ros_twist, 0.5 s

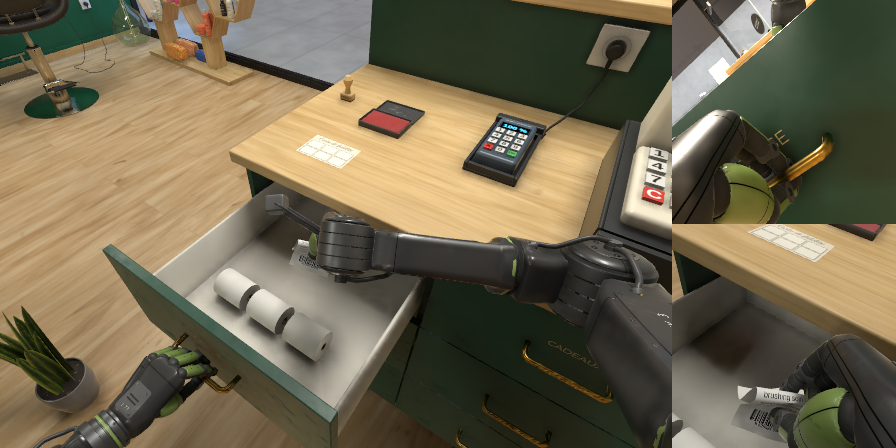R 537 -50 210, 22 36 -90, 85 -52 0, 0, tips 15 43 121, 17 55 124, 6 45 62, -10 43 56, -22 42 51. L 397 152 109, 49 -50 -71, -49 51 -70, 0, tips 15 -46 122, 21 -52 125, 5 -47 123, -13 -47 122, -28 -57 110. Camera 102 -13 718, 70 -13 -70, -18 -98 0

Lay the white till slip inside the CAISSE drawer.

right_twist: {linear: {x: 0.042, y: -0.026, z: -0.227}, angular: {x: 0.04, y: -0.03, z: 0.04}}
right_gripper: {position: 0.000}
right_thumb: {thumb_x: 0.000, thumb_y: 0.000, thumb_z: 0.000}
right_index: {index_x: 0.000, index_y: 0.000, index_z: 0.000}
right_middle: {middle_x: 0.000, middle_y: 0.000, middle_z: 0.000}
right_ring: {ring_x: 0.000, ring_y: 0.000, ring_z: 0.000}
right_little: {little_x: 0.000, little_y: 0.000, little_z: 0.000}
left_twist: {linear: {x: 0.000, y: 0.000, z: 0.000}, angular: {x: 0.00, y: 0.00, z: 0.00}}
left_gripper: {position: 0.000}
left_thumb: {thumb_x: 0.000, thumb_y: 0.000, thumb_z: 0.000}
left_index: {index_x: 0.000, index_y: 0.000, index_z: 0.000}
left_middle: {middle_x: 0.000, middle_y: 0.000, middle_z: 0.000}
left_ring: {ring_x: 0.000, ring_y: 0.000, ring_z: 0.000}
left_little: {little_x: 0.000, little_y: 0.000, little_z: 0.000}
